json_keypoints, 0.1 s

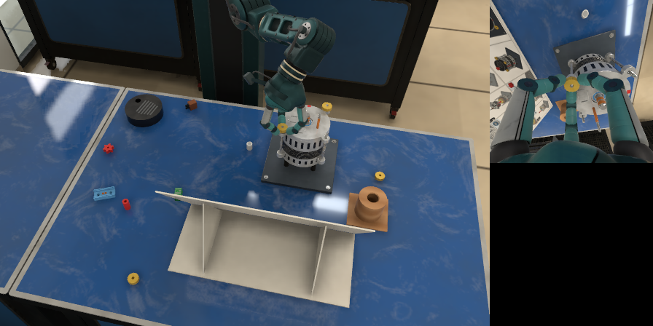R 455 289 176, 0 1 -100, -72 69 1, 21, tips 0 -19 151, 17 10 152, -15 9 152. Base. Camera 1214 387 981, -61 -16 -78, -24 97 -1
{"arm": {"points": [455.2, 288.2, 295.8, 470.0, 274.6, 175.7, 440.3, 303.3, 175.9], "thumb": [0.0, -19.0, 151.4], "index": [17.3, 10.0, 151.5], "middle": [-15.4, 8.9, 151.9]}, "base": [0.0, 0.0, 0.000]}

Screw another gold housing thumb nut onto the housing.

{"arm": {"points": [454.3, 289.2, 296.8, 468.8, 274.0, 176.9, 441.3, 304.6, 176.8], "thumb": [0.0, -20.0, 151.4], "index": [18.3, 10.0, 151.5], "middle": [-16.4, 8.9, 151.9]}}
